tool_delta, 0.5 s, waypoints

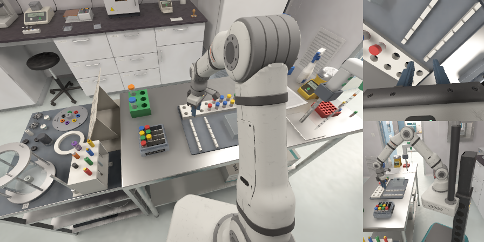R 72 600 551, 0 100 0, -51 -1 -86, 37. Base. Head 13 51. Camera 700, 0 78 63, 100 0 0

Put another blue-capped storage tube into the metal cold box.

R569360505501500502500 B500500500
